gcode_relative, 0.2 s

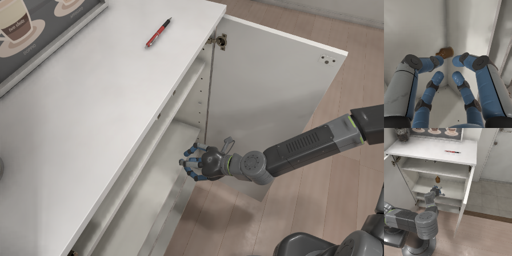R 459 -215 758, 83 -8 -55, -34 72 -61, 26, tips 0 -21 147, 21 0 147, 0 21 147, -21 0 147. Camera 286 186 1521, 22 -56 -80, -92 -39 1

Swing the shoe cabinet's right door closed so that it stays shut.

G91 G1 X-46.7 Y-24.3 Z-2.4 A-0.5 B0.7 C-1.5 S27.0
